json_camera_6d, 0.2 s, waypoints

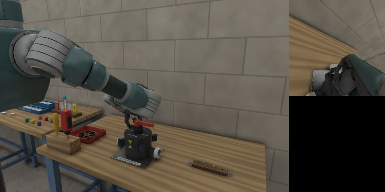R -51 174 1081, 12 98 18, 87 -19 45, 0, tips 18 35 107, 19 55 109, 6 44 67, -10 41 60, -22 40 55. Base. Camera 538, -1 -97 -24
{"arm": {"position": [-0.051, 0.174, 1.081], "rotation": [-0.472, -0.106, 0.875, 0.873, -0.194, 0.448], "gripper": 0.000, "thumb": [0.018, 0.035, 0.107], "index": [0.019, 0.055, 0.109], "middle": [0.006, 0.044, 0.067], "ring": [-0.010, 0.041, 0.060], "little": [-0.022, 0.040, 0.055]}, "base": [0.000, 0.000, 0.000]}

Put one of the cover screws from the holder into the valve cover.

{"arm": {"position": [-0.051, 0.176, 1.081], "rotation": [-0.472, -0.107, 0.875, 0.873, -0.194, 0.448], "gripper": 0.000, "thumb": [0.018, 0.037, 0.105], "index": [0.019, 0.052, 0.107], "middle": [0.006, 0.044, 0.068], "ring": [-0.010, 0.041, 0.060], "little": [-0.021, 0.040, 0.054]}, "base": [0.000, 0.000, 0.000]}
